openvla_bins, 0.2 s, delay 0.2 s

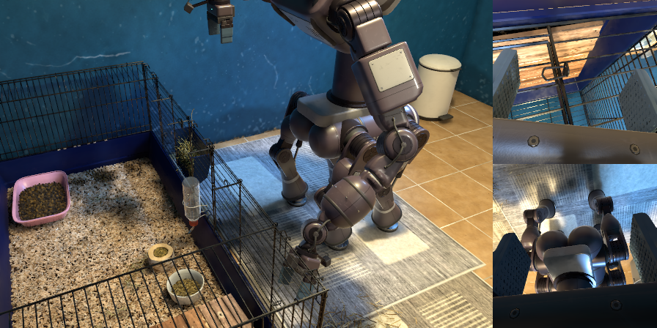R -87 -429 1470, 0 84 54, -43 -49 76, 94. L 138 361 1294, -34 94 2, 43 17 -89, 94. Camera 1316, 1 -84 -54

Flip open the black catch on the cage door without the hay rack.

128 128 128 128 128 128 255 128 130 125 128 128 128 255
